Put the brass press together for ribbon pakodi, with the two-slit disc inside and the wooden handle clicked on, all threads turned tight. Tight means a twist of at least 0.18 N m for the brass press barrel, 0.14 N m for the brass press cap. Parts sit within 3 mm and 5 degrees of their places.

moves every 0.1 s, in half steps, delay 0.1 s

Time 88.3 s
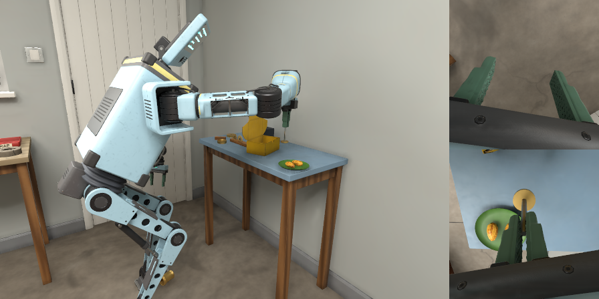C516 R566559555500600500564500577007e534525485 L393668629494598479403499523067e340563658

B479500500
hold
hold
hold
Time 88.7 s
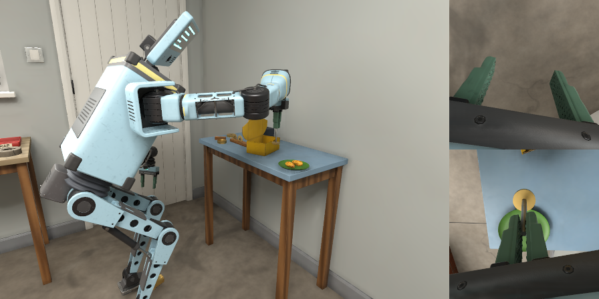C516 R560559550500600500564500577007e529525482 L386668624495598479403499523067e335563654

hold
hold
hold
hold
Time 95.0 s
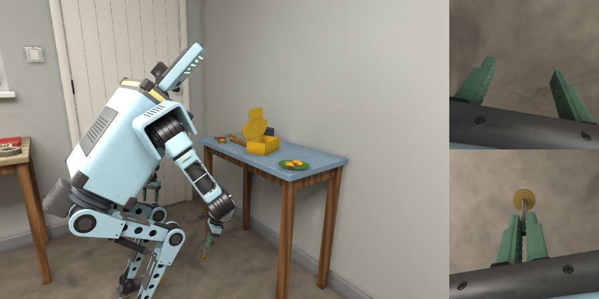C516 R479711547467594490471500596007e497622484 L387691624494598479403499523067e336586656

R467514510498500506500
R454518513499502509500
R440524516498502511500
R433526519495502511500
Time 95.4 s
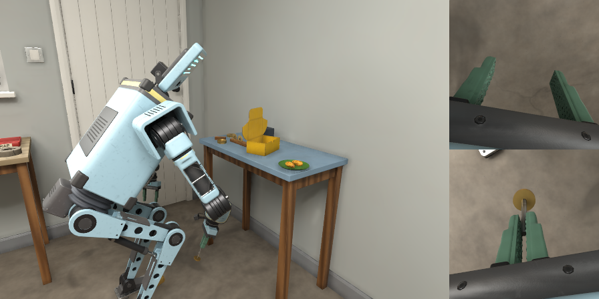C516 R471715549462592489471499596007e494624487 L387691624494598479403499523067e336586656

R433526519495502511500
R433526519497502512500
R431528517497502512500
R433526519497502512500
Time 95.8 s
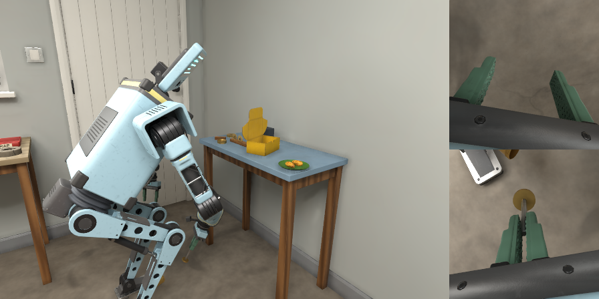C516 R454722554453587487473500596007e483629498 L387691624494598479403499523067e336586656

R433526519497502512500
R436526518497502512500
R440524516496502509500
R446520513497502508500
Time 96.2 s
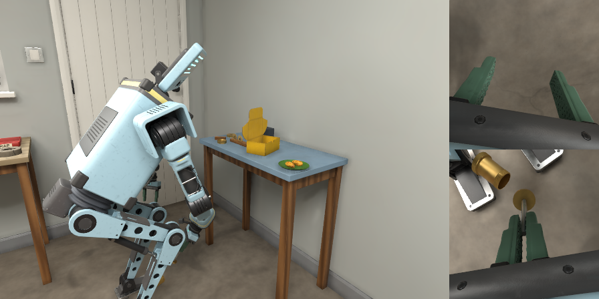C516 R440728558445582485474500597007e472631508 L387691624494598479403499523067e336586656

R462514511498502506500
R478508505
R492504502499500502500
R497500501
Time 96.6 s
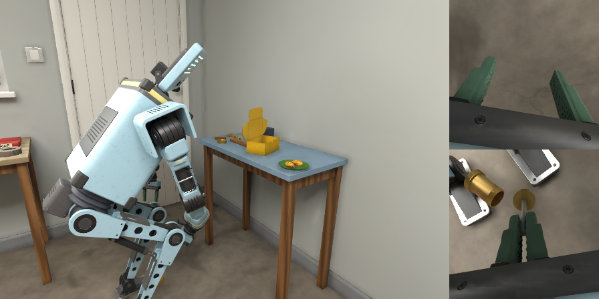C516 R434730560442580485475500597007e467631513 L387691624494598479403499523067e336586655

hold
hold
hold
R502500501e509496508
Re517492514
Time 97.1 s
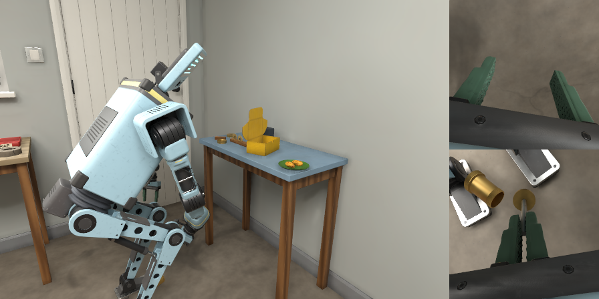C516 R434730560442580485475500597007e467631513 L387691624494598479403499523067e336586655

R503500502e522490514
R502500501e520492513
Re518490512
R501498503e517490514
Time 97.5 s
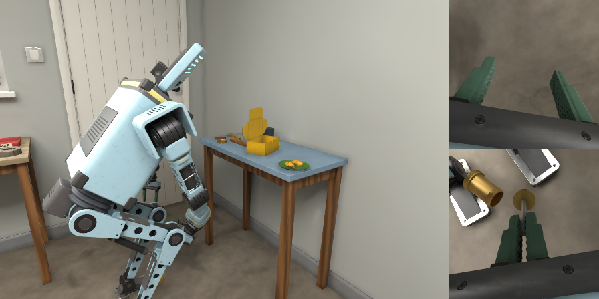C516 R434730560442580485475500597007e472629517 L387692624494598479403499523067e336586656

R501498503502500501500e516488515
R501500503e513488516
Re512488518
R501498503e512488518
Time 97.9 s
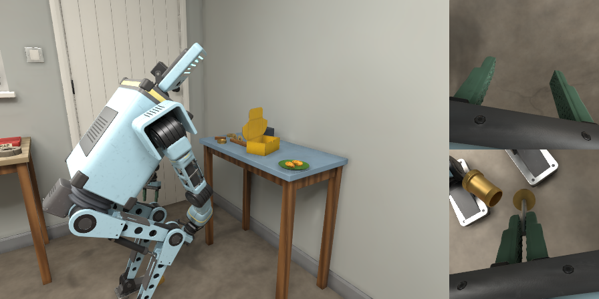C516 R434730560442580485475500597007e476626520 L387692624494598479403499523067e336586656

Re510488518
Re507488519
R500500500500500500500e507488519
Re504492512
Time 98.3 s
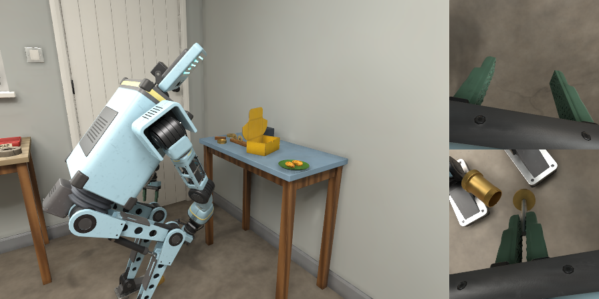C516 R434730560442580485475500597007e477624523 L387691624494598479403499523067e336586656

R495502497
R486508489
R476512482
R470514480
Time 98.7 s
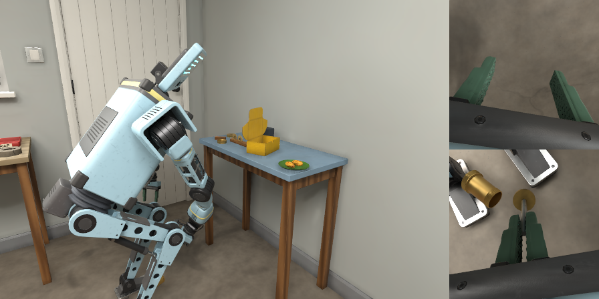C516 R432731559442580485475500597007e476625524 L387691624494598479403499523067e336586656

R465518477
R464520474
R464518474
R469516475
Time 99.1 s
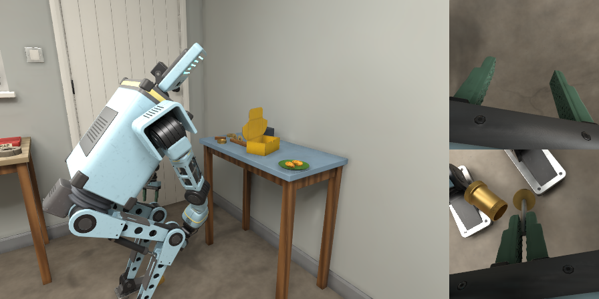C516 R424735554442580485475500597007e470627521 L387691624494598479403499523067e336586656

R477514473
R483510475e497504493
R486508477e501502496
R489506483
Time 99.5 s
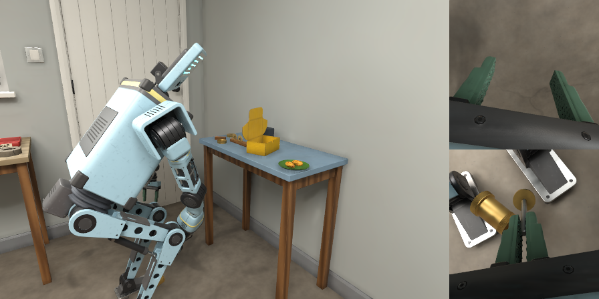C516 R419738548442580485475500597007e468629519 L387691624494598479403499523067e336586656

R493504488
R496502495
hold
hold
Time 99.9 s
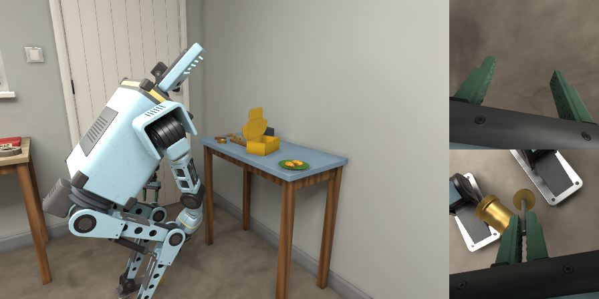C516 R418739546442580485475500597007e468629519 L387691624494598479403499523067e336586656

hold
R501498498
R504498498501500498500
R508498495
R509498494
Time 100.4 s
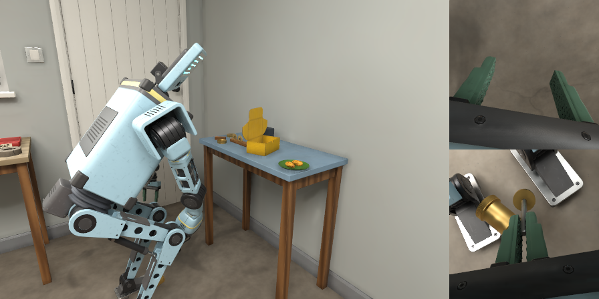C516 R418739546443581485475500597007e470629518 L387691624494598479403499523067e336586656

R510500495
R509500497
R510500495
R509500494
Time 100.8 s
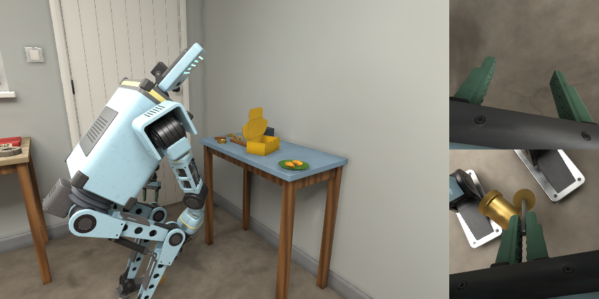C516 R420739545443580485475500597007e471629517 L387691624494598479403499523067e336586656

R512500493e506502487
R514502493e505502489
R512502493e507502493
R513502492
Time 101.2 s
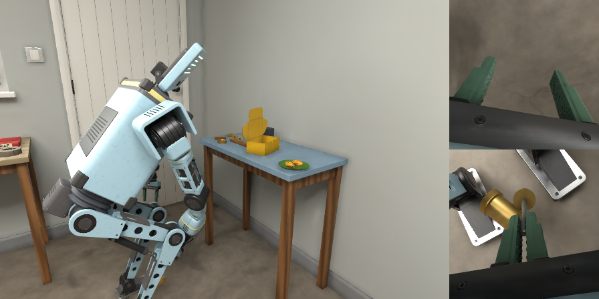C516 R422738544441580486476499597007e473629515 L387691624494598479403499523067e336586655

R517504489
R517504489
R516504487
R517504485
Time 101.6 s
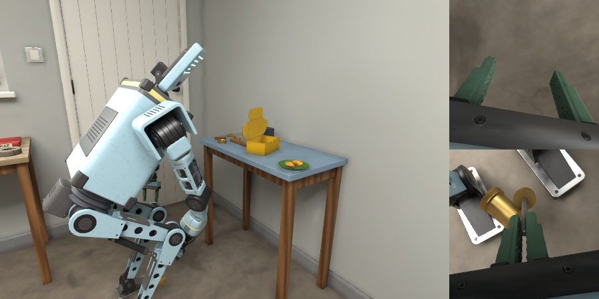C516 R424738543441580488477498597007e475629513 L387691624494598479403499523067e336586656

R515506484
R511502490
R512502489
R515504488
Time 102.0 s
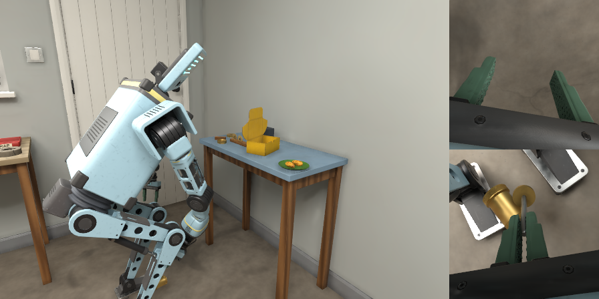C516 R426738542441580487476498597007e477629512 L387691624494598479403499523067e336586656

R516504487
R514504485
R514502485
R514502485
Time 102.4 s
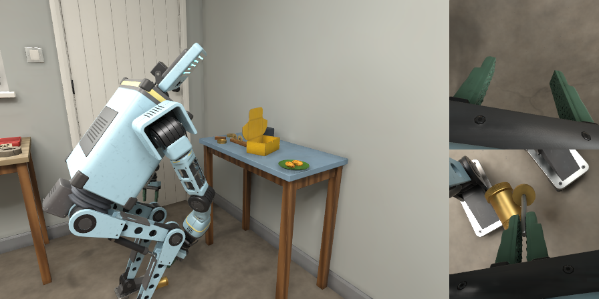C516 R428738541441580488477498597007e478629511 L387691624494598479403499523067e336586656

R513504484
R513504484
R514504483
R514504483
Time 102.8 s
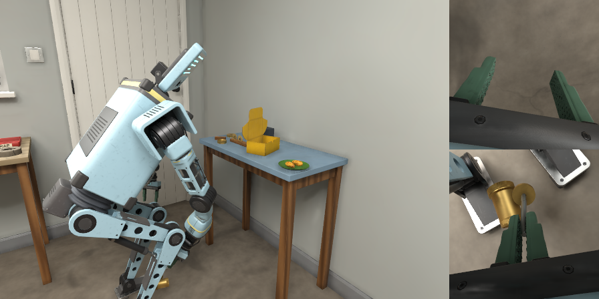C516 R431738540441580488477497597007e480628509 L387691624494598479403499523067e336586656

R514504483
R497500501500500500500
hold
hold
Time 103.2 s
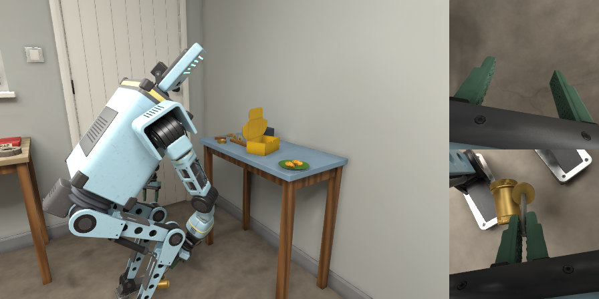C516 R432738539441580489478497597007e481628509 L387691624494598479403499523067e336586656

hold
hold
hold
R502494504
R503488507
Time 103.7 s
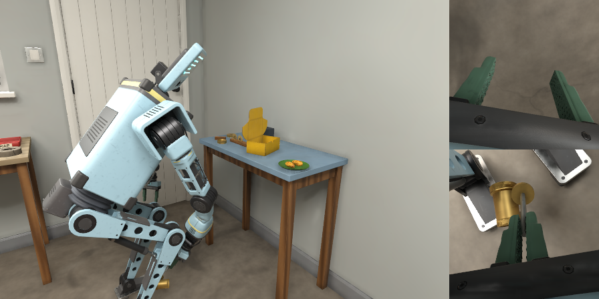C516 R431738539441580488477497597007e481628509 L387691624494598479403499523067e336586656

R505480508
R508474510
R515470510
R521470504499500502500
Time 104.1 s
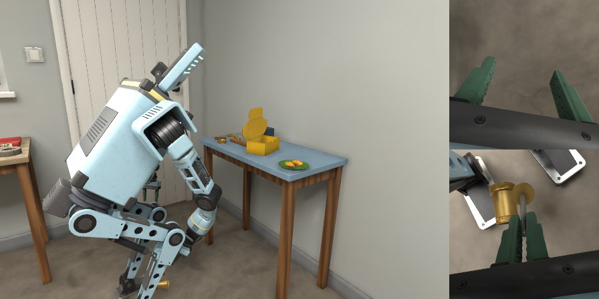C516 R433733541441580488477497597007e486626509 L387691624494598479403499523067e336586656

R536478492498498503500
R546484480498498503500e535484487
R551488473496498502500
R550490471
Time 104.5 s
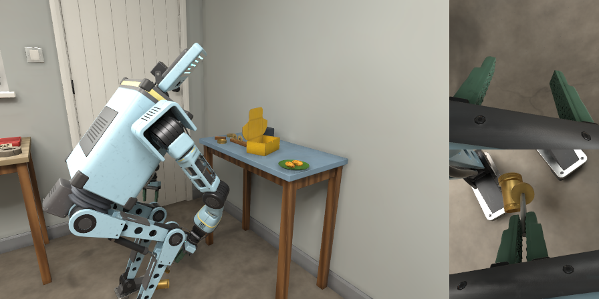C516 R443728537440579486476499597007e495621506 L387691624494598479403499523067e336586655

R534500462
R516514453499500502500
R502522453
R497522460
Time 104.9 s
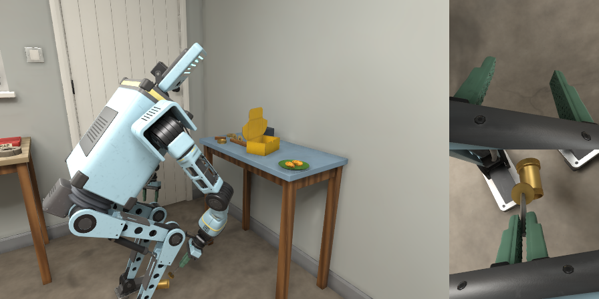C516 R447730529440578485476500597007e497621501 L387691624494598479403499523067e336586655

R490524472
R485524483
R480524487498498499500
R481524485
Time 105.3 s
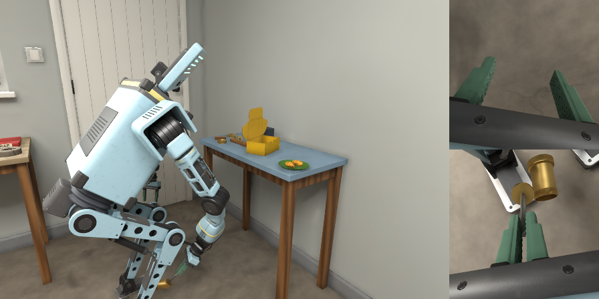C516 R444736524440579485475500597007e492625498 L387691624494598479403499523067e336586655

R483522486500500500500
R485520490
R490514493
R494508494
